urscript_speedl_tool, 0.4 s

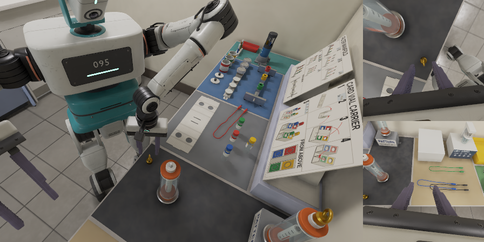R -251 418 125, 52 77 -37, -58 0 -81, 56. L -66 625 404, 0 100 0, -100 0 -1, 50. Base. Camera 1514, 7 74 67, 100 -10 0

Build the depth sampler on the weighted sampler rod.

speedl(in_tool([0.000, 0.000, 0.000, 0.00, 0.00, 0.00]), a=5) # right
rq_move(144) # right
speedl(in_tool([-0.004, 0.000, 0.107, 0.02, -0.01, 0.00]), a=5) # left
rq_move(188) # left
set_base([0.000, 0.000, 0.000])
